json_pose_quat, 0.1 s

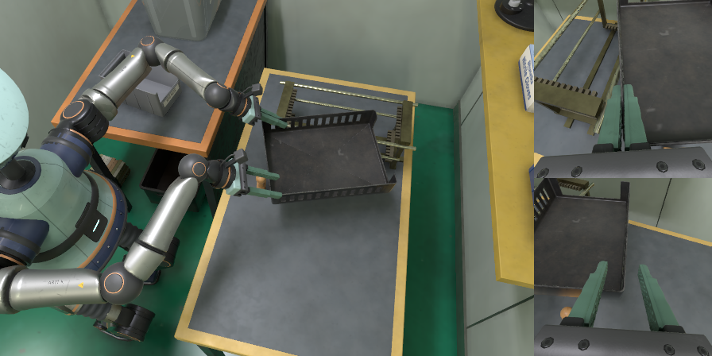R 592 176 1009, 76 31 -56, 33 -94 -7, 42. L 560 429 953, 76 26 -60, 33 -94 2, 3. Camera 693 -329 1886, -12 51 -85, 97 23 0
{"right": {"position": [0.592, 0.176, 1.009], "rotation": [0.110, -0.874, -0.134, -0.453], "gripper": 0.042}, "left": {"position": [0.560, 0.429, 0.953], "rotation": [0.069, -0.881, -0.154, -0.442], "gripper": 0.003}}

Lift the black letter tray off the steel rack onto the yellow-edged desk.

{"right": {"position": [0.610, 0.184, 0.985], "rotation": [0.119, -0.874, -0.132, -0.452], "gripper": 0.038}, "left": {"position": [0.559, 0.429, 0.954], "rotation": [0.064, -0.879, -0.156, -0.446], "gripper": 0.000}}
